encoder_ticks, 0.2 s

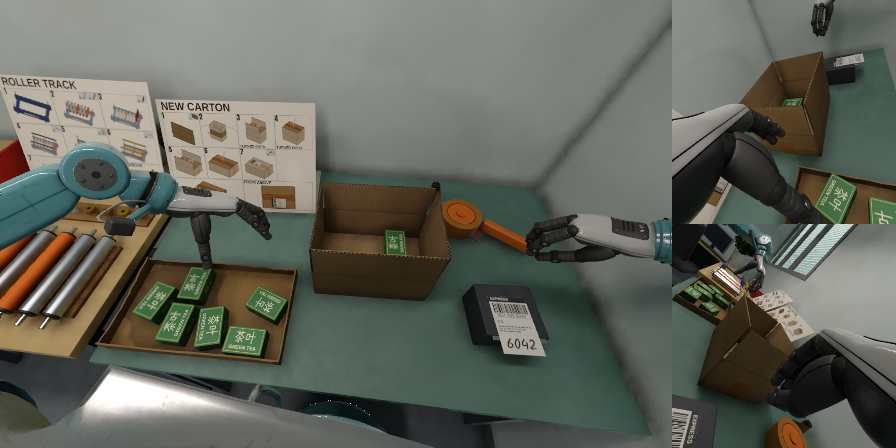R joints 24 44 -2 91 102 -82 -65, 463 -287 208, 13 40 -91, 27 86 42, 6, tips 15 37 124, 21 57 126, 4 58 125. L joints 12 71 -14 124 93 -59 -5, 358 247 210, -23 -25 -94, -73 68 -1, 96, tips 15 10 124, 21 -103 125, 4 -104 126. Torso joints 335. Base. Head 12 52. Camera 132 16 624, 60 13 -79, 21 -98 0
2320,2551,2027,3083,3209,1117,1304,6,15,37,124,21,57,126,4,58,125,2189,2854,1890,3463,3107,1372,1995,96,15,10,124,21,-103,125,4,-104,126,335,0,0,2048,2185,2640

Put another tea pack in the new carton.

2321,2551,2026,3082,3209,1117,1304,6,15,36,124,21,58,125,4,58,125,2103,3069,1812,3461,3254,1625,1905,95,15,9,124,21,-103,125,4,-104,126,335,0,0,2048,2183,2639
